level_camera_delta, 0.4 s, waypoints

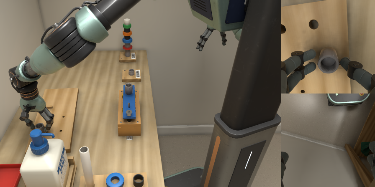R 367 563 1191, 0 100 0, -93 0 -38, 126, tips 0 -75 146, 12 74 147, -12 74 147. L -383 692 725, 0 100 0, -100 0 6, 39, tips 0 29 145, 12 -28 147, -12 -27 147. Base. Camera 751, 1 59 81, 100 -1 0

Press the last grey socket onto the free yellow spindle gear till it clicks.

R500500500500500500500i500500500m500500500 L500513500500500500499t500499500i500500500m500500500 B500500500
